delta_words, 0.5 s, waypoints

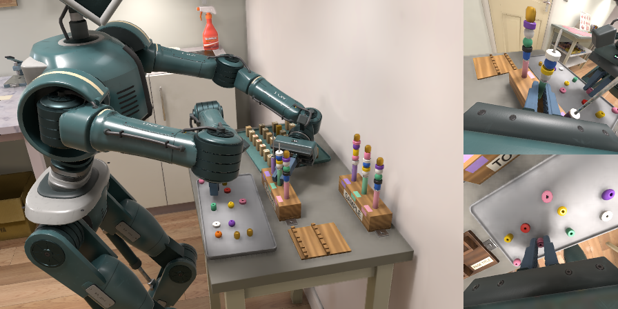R -82 648 1041, 0 100 0, -9 0 -100, 13. L 86 612 1022, -47 34 -81, -87 0 50, 11. Base. Camera 1478, -3 47 88, 100 6 0

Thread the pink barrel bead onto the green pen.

R right 53 up 82 near 13 ccw 1 close 5 L right 0 close 11 B500500500
